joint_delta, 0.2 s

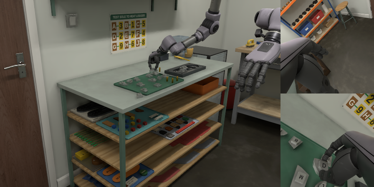R joints -15 16 84 -27 -67 96, 313 -492 940, 2 -6 -100, 16 -98 6, 11, tips 15 28 124, 22 64 125, 5 44 63, -12 42 56, -28 40 51. L joints 22 23 85 23 -70 -2, 593 425 1133, 0 0 -100, -100 0 0, 96, tips 15 12 123, 26 -105 124, 5 -106 125, -16 -106 122, -40 -102 103. Torso joints 727. Base. Camera 1327 884 1389, -52 -78 -35, -84 55 1

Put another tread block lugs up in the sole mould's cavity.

R409523567515493550489t501507498i499492498m500500500r500500500l500500500 L500499500499500500500
